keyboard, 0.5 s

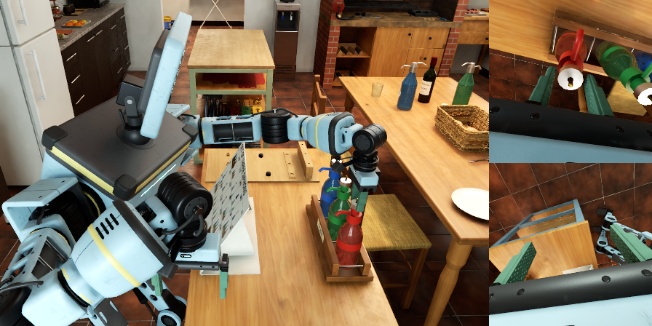R -90 582 522, 0 100 -1, -100 0 3, 110. L 344 679 943, 1 100 0, -6 0 100, 43. Base. Camera 941, 1 50 86, 100 -2 0

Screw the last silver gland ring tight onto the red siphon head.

L> k1 q56 j1
